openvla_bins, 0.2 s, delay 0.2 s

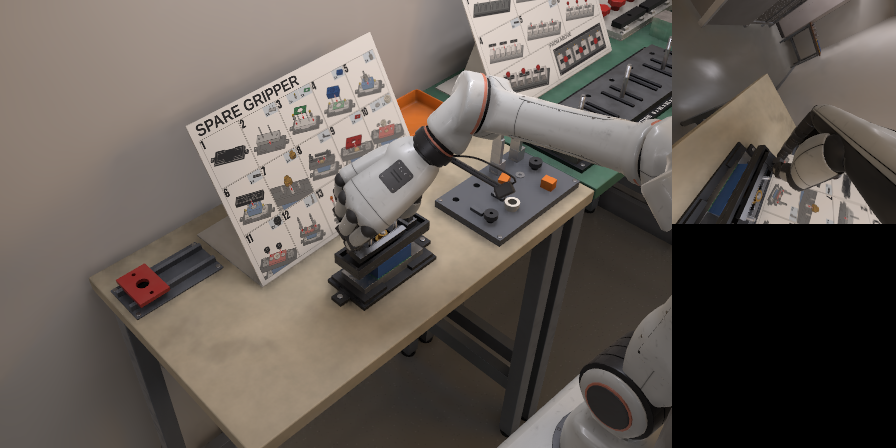R 37 23 1198, -29 43 86, -74 47 -49, 0, tips 21 53 176, 23 80 178, 9 64 89, -14 61 79, -31 59 73. Base. Camera 942, -4 -74 -67

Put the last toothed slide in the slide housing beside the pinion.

129 129 127 128 130 128 0 128 128 128 128 128 128 128 128 128 128 128 128 128 128 128 128 128 128
